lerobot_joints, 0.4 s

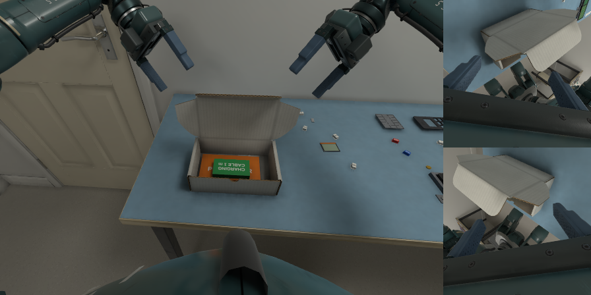R joints 92 31 -74 55 -56 103 6, 539 -153 238, -30 59 -75, 36 -66 -66, 110. L joints 96 31 -83 55 -51 100 6, 542 147 238, -29 -58 -76, -34 -68 65, 110. Torso joints 331. Base. Head 4 46. Camera 110 6 460, 69 5 -72, 7 -100 0
{"right_j1.pos": 92.0, "right_j2.pos": 30.8, "right_j3.pos": -74.1, "right_j4.pos": 54.8, "right_j5.pos": -56.1, "right_j6.pos": 103.5, "right_j7.pos": 5.6, "right_grip.pos": 100, "left_j1.pos": 96.0, "left_j2.pos": 30.6, "left_j3.pos": -82.7, "left_j4.pos": 54.7, "left_j5.pos": -50.7, "left_j6.pos": 100.1, "left_j7.pos": 5.7, "left_grip.pos": 100, "t1.pos": 330.8, "forward.pos": 0.0, "left.pos": 0.0, "turn_left.pos": 0.0, "pan.pos": 4.1, "tilt.pos": 46.0}

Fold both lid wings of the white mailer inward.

{"right_j1.pos": 89.8, "right_j2.pos": 30.2, "right_j3.pos": -75.3, "right_j4.pos": 63.3, "right_j5.pos": -58.4, "right_j6.pos": 98.0, "right_j7.pos": 8.8, "right_grip.pos": 100, "left_j1.pos": 94.4, "left_j2.pos": 30.9, "left_j3.pos": -83.4, "left_j4.pos": 64.5, "left_j5.pos": -52.8, "left_j6.pos": 93.7, "left_j7.pos": 9.8, "left_grip.pos": 100, "t1.pos": 330.8, "forward.pos": 0.0, "left.pos": -0.1, "turn_left.pos": 0.0, "pan.pos": 4.1, "tilt.pos": 45.9}
